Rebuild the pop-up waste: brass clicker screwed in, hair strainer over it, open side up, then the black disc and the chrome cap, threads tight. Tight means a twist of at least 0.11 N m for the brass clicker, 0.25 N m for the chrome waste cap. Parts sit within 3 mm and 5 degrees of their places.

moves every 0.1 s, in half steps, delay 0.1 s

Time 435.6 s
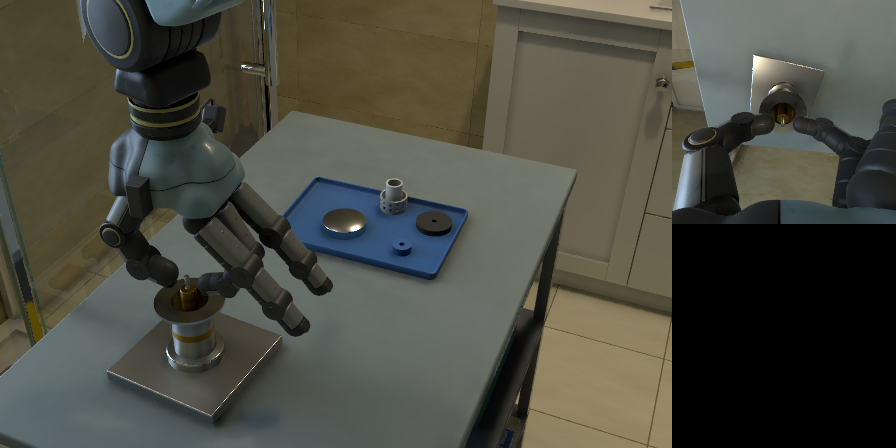C534 R465626409500600500594500467024t500475658i530624657m500522660r470625657e544492355

R500470500t500497500m500504500
R504464505m500503500
R517472523500498500500
R534484544500494500500
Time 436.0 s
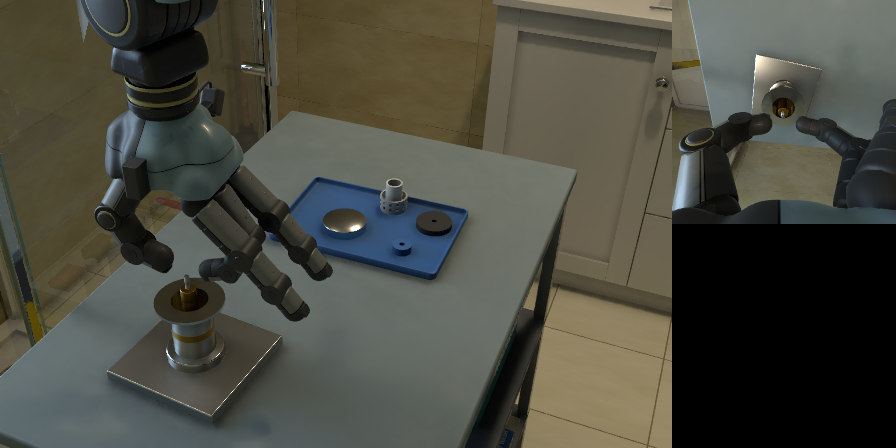C534 R467619411500600500595500468031t500472658i530624657m500526660r470625657e547488356

R550492570500484500500t500499500
R561492584500476500500
R567496588500468500500
R566500586500464500500
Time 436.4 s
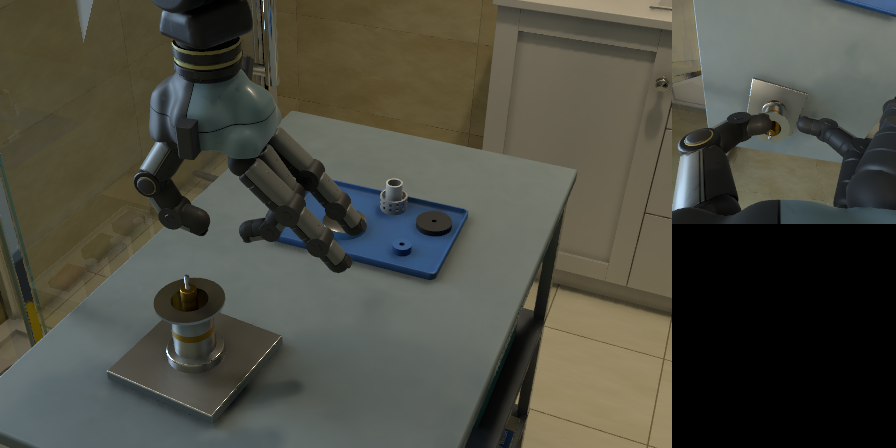C534 R477618425500600500598500480032t500472658i530624657m500527660r470625657e550481367

R565504584499464498500
R562506582499464498500
R558506579500462500500
R559508576502462499500
